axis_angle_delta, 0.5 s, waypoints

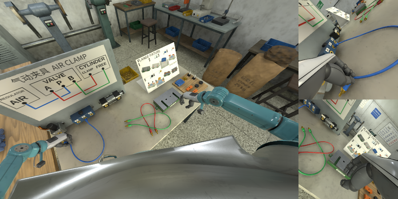R 381 -301 162, 0 0 -100, 91 42 0, 20, tips 15 29 124, 24 64 126, 6 64 125. L 318 479 16, -2 2 -100, -82 58 2, 0, tips 15 -37 126, 25 -49 125, 6 -52 126. Base. Camera 92 -13 715, 55 -10 -83, -18 -98 0

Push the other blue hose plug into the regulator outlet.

right position: 0.0 0.0 0.0; thumb: 0.0 0.0 0.0; index: 0.0 0.1 0.0; middle: 0.0 0.0 0.0
left position: -0.6 -0.2 1.7; rotation: 0.13 -0.13 -0.98 3.1; thumb: 0.2 -1.9 -0.6; index: -0.3 0.8 -0.3; middle: -0.1 0.8 -0.4
base: 0.0 0.0 0.0
